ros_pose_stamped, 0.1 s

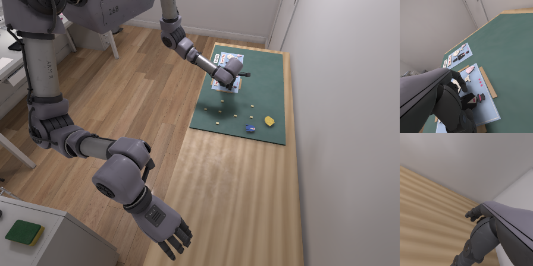R 486 -386 1040, 0 0 -100, 100 0 0, 96, tips 15 -12 123, 26 105 124, 5 106 125, -16 106 122, -40 102 103. L 266 441 837, 0 -1 -100, 52 -85 0, 23, tips 15 -20 108, 23 -72 109, 5 -44 74, -11 -40 66, -27 -37 59. Base. Camera 627 -488 1654, -31 53 -79, 84 53 3
right_pose: {position: {x: 0.4864, y: -0.3859, z: 1.0395}, orientation: {x: -0.707, y: -0.707, z: 0.000, w: 0.000}}
right_gripper: {position: 0.0960}
right_thumb: {thumb_x: 0.0150, thumb_y: -0.0121, thumb_z: 0.1231}
right_index: {index_x: 0.0259, index_y: 0.1054, index_z: 0.1244}
right_middle: {middle_x: 0.0050, middle_y: 0.1063, middle_z: 0.1253}
right_ring: {ring_x: -0.0161, ring_y: 0.1062, ring_z: 0.1217}
right_little: {little_x: -0.0397, little_y: 0.1020, little_z: 0.1032}
left_pose: {position: {x: 0.2655, y: 0.4415, z: 0.8372}, orientation: {x: 0.962, y: 0.272, z: 0.000, w: 0.003}}
left_gripper: {position: 0.0226}
left_thumb: {thumb_x: 0.0151, thumb_y: -0.0203, thumb_z: 0.1084}
left_index: {index_x: 0.0232, index_y: -0.0721, index_z: 0.1092}
left_middle: {middle_x: 0.0050, middle_y: -0.0437, middle_z: 0.0741}
left_ring: {ring_x: -0.0113, ring_y: -0.0398, ring_z: 0.0659}
left_little: {little_x: -0.0270, little_y: -0.0374, little_z: 0.0595}
base: {forward: 0.0000, left: 0.0000, turn_left: 0.000}

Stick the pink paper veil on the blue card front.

right_pose: {position: {x: 0.4864, y: -0.3860, z: 1.0396}, orientation: {x: -0.707, y: -0.707, z: 0.000, w: 0.000}}
right_thumb: {thumb_x: 0.0150, thumb_y: -0.0120, thumb_z: 0.1231}
left_pose: {position: {x: 0.2636, y: 0.4401, z: 0.8382}, orientation: {x: 0.962, y: 0.272, z: -0.001, w: 0.002}}
left_gripper: {position: 0.0188}
left_thumb: {thumb_x: 0.0161, thumb_y: -0.0243, thumb_z: 0.1084}
left_index: {index_x: 0.0232, index_y: -0.0691, index_z: 0.1092}
left_middle: {middle_x: 0.0050, middle_y: -0.0438, middle_z: 0.0740}
left_ring: {ring_x: -0.0114, ring_y: -0.0398, ring_z: 0.0661}
left_little: {little_x: -0.0273, little_y: -0.0373, little_z: 0.0589}
base: {forward: -0.0002, left: -0.0001, turn_left: 0.000}
